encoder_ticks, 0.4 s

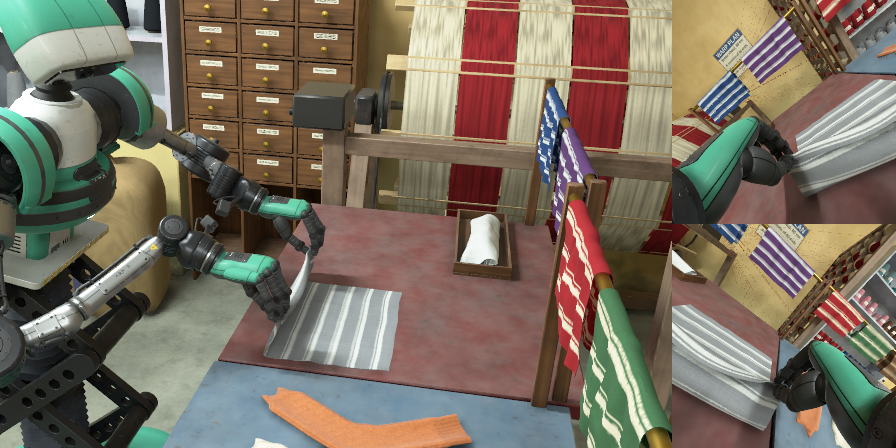R joints 30 42 -42 131 -7 -74 58, 519 -127 886, 47 0 -88, 88 -1 47, 0, tips 16 36 124, 21 50 125, 4 49 125, -13 47 122, -28 48 110. L joints 43 49 -55 131 -3 -76 69, 518 125 886, 46 1 -89, -89 0 -46, 0, tips 15 -42 123, 21 -56 125, 4 -55 124, -13 -51 122, -28 -53 109. Torso joints 210. Base. Camera 796 -1200 1513, -15 91 -39, 98 18 3
2386,2523,1575,3541,1970,1206,2708,0,16,36,124,21,50,125,4,49,125,-13,47,122,-28,48,110,2541,2610,1419,3540,2014,1185,2831,0,15,-42,123,21,-56,125,4,-55,124,-13,-51,122,-28,-53,109,210,0,0,2048

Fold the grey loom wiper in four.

2515,2443,1596,3386,2136,1172,2606,0,16,48,121,20,42,122,4,46,124,-13,47,122,-28,48,110,2647,2538,1442,3388,2195,1188,2731,0,16,-50,120,20,-51,124,4,-54,124,-13,-51,122,-28,-53,109,210,0,0,2048
